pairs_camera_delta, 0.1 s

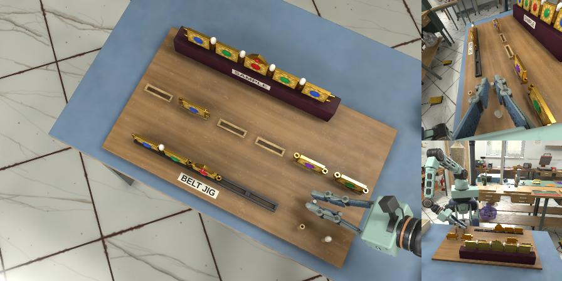R 235 135 960, -72 -21 66, 45 -86 23, 16. Base. Camera 1039, 0 -26 -97

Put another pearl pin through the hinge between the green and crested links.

position x=+0 y=+0 z=+0 grip=-16 | base forward=+0 left=+0 turn_left=+0.0
